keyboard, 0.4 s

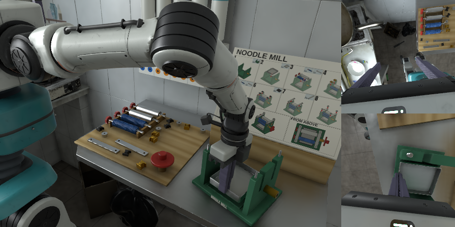R 169 521 522, -1 100 0, 73 1 68, 2. L -524 172 959, 0 100 0, 87 0 -49, 128. Base. Camera 578, 1 47 88, 100 -2 0

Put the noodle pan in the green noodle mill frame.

R> d1 f3 w1 x2
